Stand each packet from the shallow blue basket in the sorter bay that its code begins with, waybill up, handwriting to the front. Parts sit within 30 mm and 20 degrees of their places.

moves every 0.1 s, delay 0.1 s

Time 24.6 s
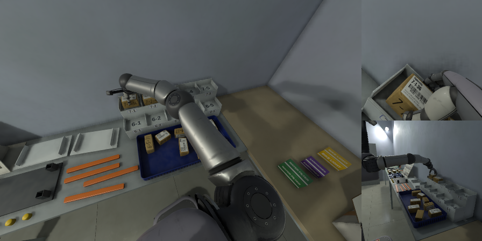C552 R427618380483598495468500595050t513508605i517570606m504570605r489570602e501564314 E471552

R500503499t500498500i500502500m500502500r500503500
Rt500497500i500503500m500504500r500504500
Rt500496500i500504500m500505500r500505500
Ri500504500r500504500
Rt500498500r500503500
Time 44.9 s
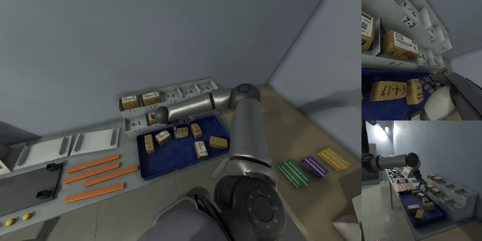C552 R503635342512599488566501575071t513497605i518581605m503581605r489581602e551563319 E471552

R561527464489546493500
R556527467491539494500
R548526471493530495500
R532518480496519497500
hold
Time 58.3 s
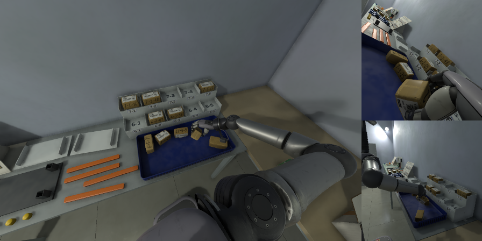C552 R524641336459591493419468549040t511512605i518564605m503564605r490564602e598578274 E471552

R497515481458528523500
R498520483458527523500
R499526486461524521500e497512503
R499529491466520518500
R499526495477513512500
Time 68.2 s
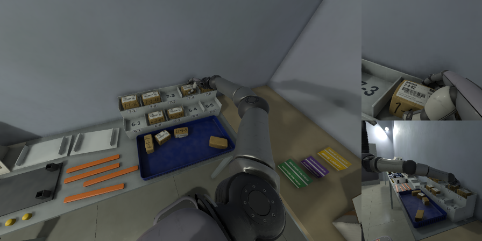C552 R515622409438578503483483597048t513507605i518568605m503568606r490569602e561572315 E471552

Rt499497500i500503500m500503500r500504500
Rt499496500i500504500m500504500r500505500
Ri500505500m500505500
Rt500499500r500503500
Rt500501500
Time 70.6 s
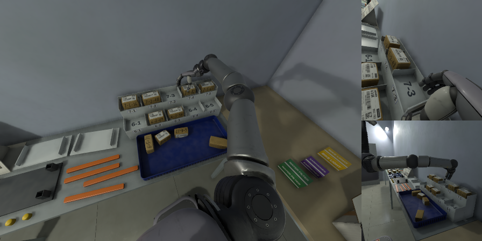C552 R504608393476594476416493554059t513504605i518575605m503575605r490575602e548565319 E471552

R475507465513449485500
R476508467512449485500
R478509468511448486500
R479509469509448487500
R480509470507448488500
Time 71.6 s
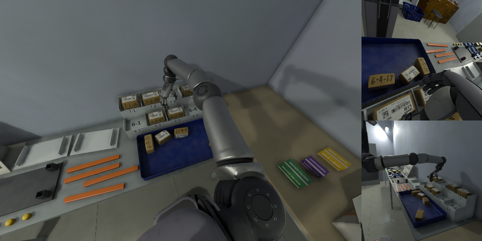C552 R489616370529595509438525426059t513504605i518575605m503575605r490575602e522562320 E471552

R483511471497447489500e479498495
R483512470499447489500e488491496
R483512470501447490500e494485496
R483512470503446491500
R483513469504446491500
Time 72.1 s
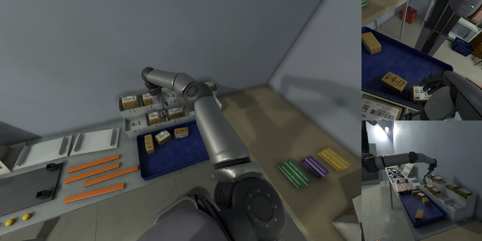C552 R482621360529591530508528404059t513504605i518575605m503575605r490575602e515561318 E471552

R482514468504447490500
R482515467505448489500
R481516466506448488500e488486492
R481517465507448487500
R479518463509448486500
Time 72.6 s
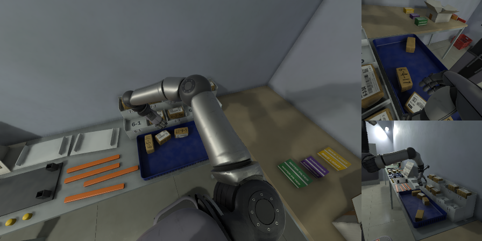C552 R474627349511585551574527438059t513504605i518575605m503575605r490575602e512553316 E471552

R478521461511449485500
R474524456513451484500e460500480
R472527452515453483500e452506474
R471528451516459484500e448517471
R473526454515467487500
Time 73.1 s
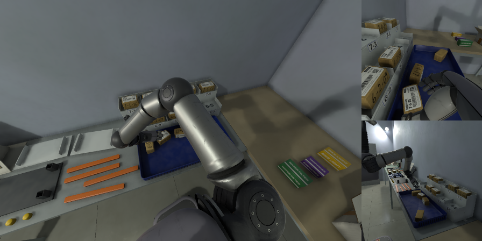C552 R463636333489575565599512504059t513504605i518575605m503575605r490575602e499551309 E471552

R480518467510479491500
R489510481
hold
R499501498501499500500
hold
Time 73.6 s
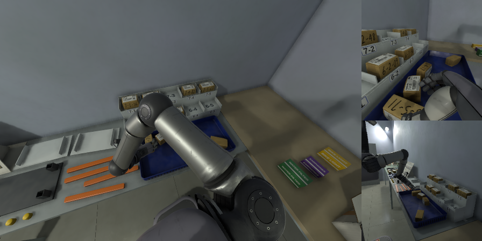C552 R457642323480569569596500528059t513504605i518575605m503575605r490575602e486556301 E471552

hold
R499514504500501500500
R498528509
R497537512
R496537511e495532500
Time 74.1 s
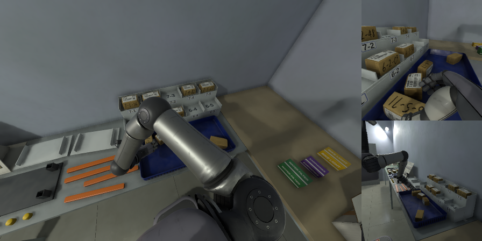C552 R456647325481569570596500527059t513504605i518575605m503575605r490575602e484559301 E471552

R497531509e498531502
R498524507e503526505
R499516505e503518505
R500510502e506514505
Re503507505
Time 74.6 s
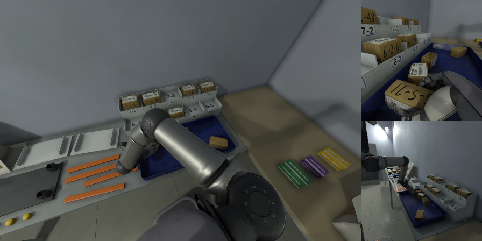C552 R456658329481569569596500527059t513504605i518575605m503575605r490575602e483571302 E471552

R500501500
hold
Rt500504500i500496500m500496500r500497500
Rt500512500i500488500m500488500r500489500
Rm500488500r500489500
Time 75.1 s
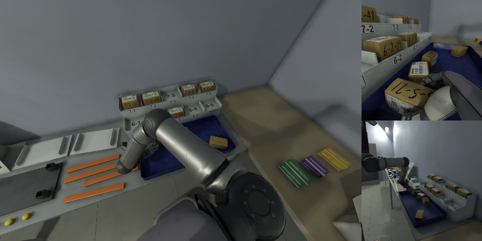C552 R455658329481569569596500527055t513505605i518573605m503573606r490574602e484572303 E471552

Rt500511500i500488500m500488500r500489500
Rt500500499i500495500m500498500r500493500
Rt500505499i500498499m500500499
Rt501513498i500497499m500499499r500498499
Rt501517498i500496499m500497499
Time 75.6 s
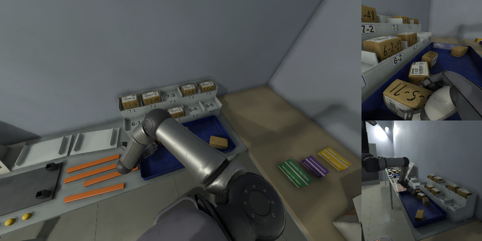C552 R455658329481569569596500527041t513510604i518563605m503564605r490562603e484572303 E471552

R500498499
R500487499t500516498i499492499m500494499r500499500
R500475499
R500461499i500491499
R501455498e510464505
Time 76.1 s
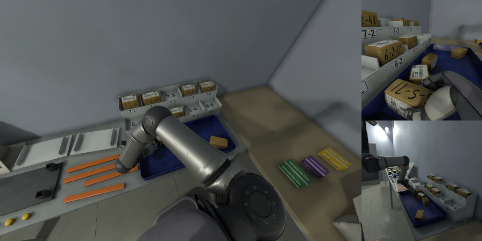C552 R455654329481569569596500527039t513513604i517564605m503564606r489564602e485569303 E471552

R500464499
R500478499
hold
hold
hold
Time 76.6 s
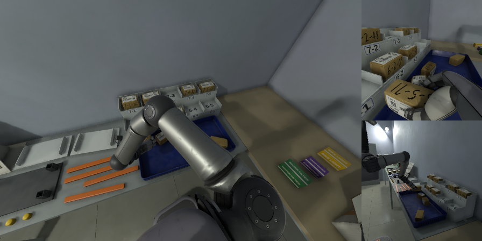C552 R455644329481569569596500527039t513513605i518564606m503564606r490564602e487560304 E471552

hold
hold
hold
R501500499
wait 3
R517489499493510508500
R534479499487520517500
R548475499481530525500e570467535
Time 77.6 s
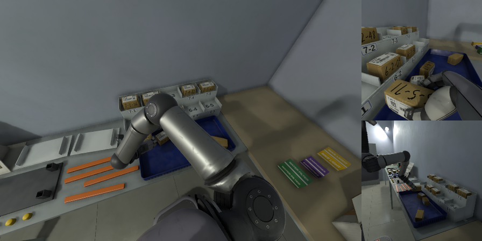C552 R458643329481571568597504522039t513513605i518564606m503564606r489564602e489559305 E471552

R554478497477535530500e587473536
R554485497475538533500e598483531
R552490496475539534500e605493523
R549495496475539533500e608504513
R547498496475539533500t499515497m501494498r500498499
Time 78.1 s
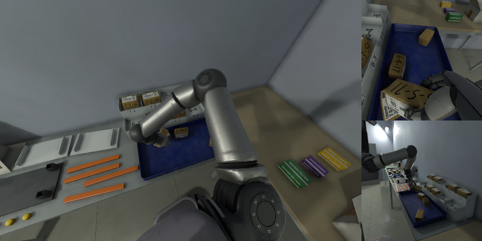C552 R479636327478582554584543468039t513513605i518564606m503564606r489564602e521549317 E471552

R547501497474539533500
R546503497474539534500
R547505497475539534500
R547507497475539533500
R548510496475539533500
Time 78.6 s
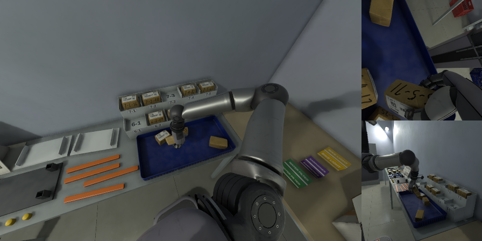C552 R497638326464585539529550419039t512512604i518564606m503564605r489564602e564558312 E471552

R549514496475539533500
R552519496475539533500
R552524496476538532500
R544528497480532527500
R533530497485524520500e514517468
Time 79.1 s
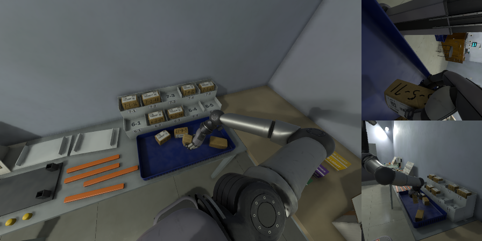C552 R516645324446576535465517408039t512512604i518564606m503564605r489564602e593577286 E471552

R519526498491515512500
R509521499t500511499i499494499m500496499r500499500
R503514500t500504500i500498500m500499500
Rt500499500i500501500m500501500r500501500
R500503500t500498500i500502500m500502500r500502500
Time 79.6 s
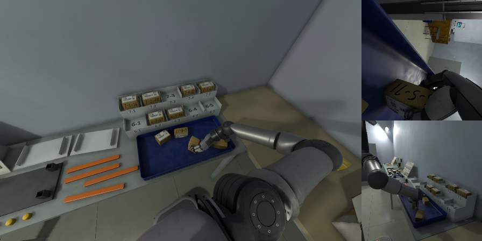C552 R523653324441572537448501415040t512511604i518564606m503564605r489564602e596581279 E471552

Rt501497500i500503500m500503500r500504500
Rt501496500i500504500m500504500r500505500
Rt501497500i500505500m500504500r500505500
Rt500499500r500503500
Rt500501500i500502500m500502500
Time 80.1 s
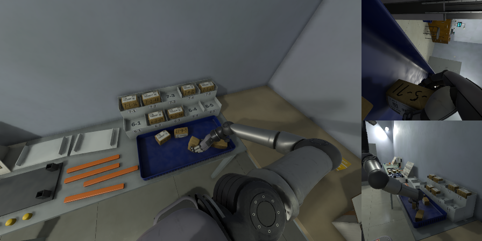C552 R523654324441572537448502415050t513507604i518570606m503569605r489570602e596581279 E471552

hold
hold
hold
R498499500
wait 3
R510495492
R522490485498501500500t500497500i500502500m500503500r500503500
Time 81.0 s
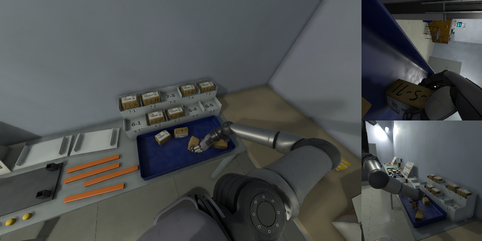C552 R523654324441572537448502415050t513508604i518571606m503570605r489570602e596580280 E471552

R532480480490506499500
R536471479480512497500t500496500i500504500m500504500r500504500
R534464483468519495500t500495500i500505500m500505500r500505500
R529461491459523493500
R520460501453526492500t500494500i500505500m500505500r500506500
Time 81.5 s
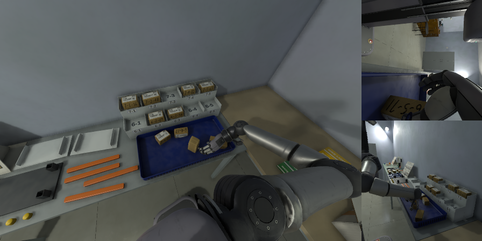C552 R535645317448581527436484425060t512503605i518575606m503576605r489576602e600583265 E471552

R511463511450527492500t500496500r500504500
R501470522449527492500
R492479530448526492500
R486491535448525492500
R482502537448525492500
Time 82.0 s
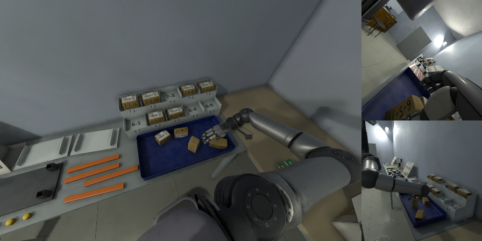C552 R539633322459589483414456475068t512499605i518579606m503579605r489580602e599578271 E471552

R481513536448525492500
R482521534448524492500
R484530531448524492500
R486538529449523493500
R489546524452522494500
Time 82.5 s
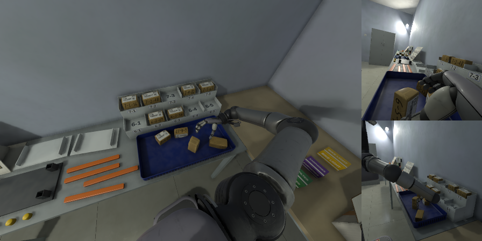C552 R532639334453563438412469535068t512499605i518579606m503579605r489580602e587575295 E471552

R492550518458519495500
R495539511471514496500
hold
hold
R499502499498501500500
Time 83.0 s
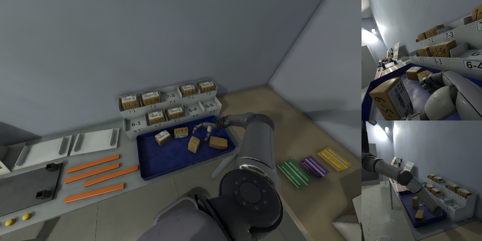C552 R530653339441534427421496561068t512499605i518579606m503579605r489580602e571586308 E471552

hold
hold
hold
R489501484501499500500
R479503470501498499500e517488491
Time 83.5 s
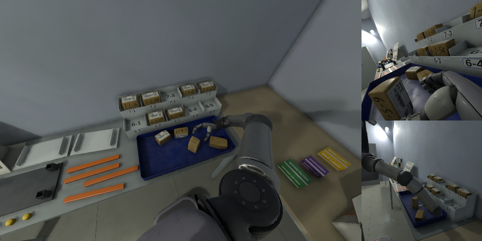C552 R529653339441533427421496562068t512499605i518579606m503579605r489580602e570587309 E471552

R475503464
R478503467
R485501477
R491501487
hold
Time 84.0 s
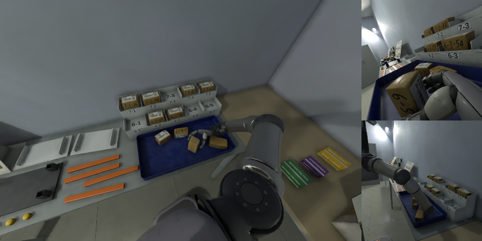C552 R522655328442534426420497560068t512499605i518579606m503579605r489580602e576583306 E471552

hold
hold
R499499499t500504500i500497500m500496500r500496500
Rt500512500i500490500m500488500r500488500
Ri500490500m500488500r500488500
Rt500511500i500490500m500488500r500488500
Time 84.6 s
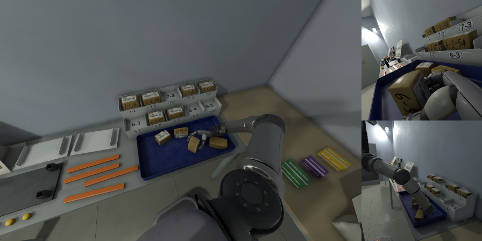C552 R521655327442534426420497560060t512503605i518576606m503575605r489576602e576583305 E471552

Rt500501500i500490500m500501500r500495500
Rt500504500i500501500m500500499r501500500
Rt500512499i500500499m500499499r500499500
Rt501518498i499498499m500496499
R499498499t501515499i499495500
